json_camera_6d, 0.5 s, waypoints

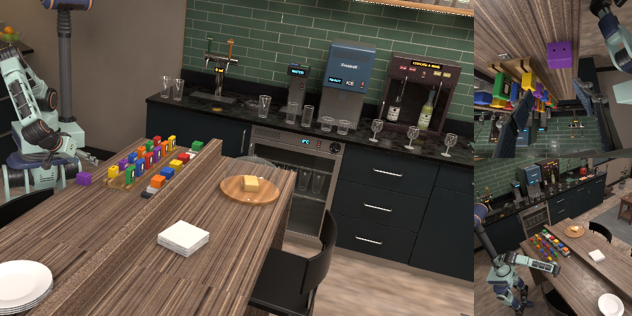R -584 12 1691, 24 35 91, -96 -6 28, 74. Base. Camera 842, 12 -91 -39
{"arm": {"position": [-0.584, 0.012, 1.691], "rotation": [-0.153, 0.936, -0.316, -0.958, -0.062, 0.281], "gripper": 0.074}, "base": [0.000, 0.000, 0.000]}

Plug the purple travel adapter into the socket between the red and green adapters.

{"arm": {"position": [-0.603, 0.024, 1.697], "rotation": [-0.297, 0.933, -0.203, -0.933, -0.238, 0.271], "gripper": 0.074}, "base": [0.000, 0.000, 0.000]}
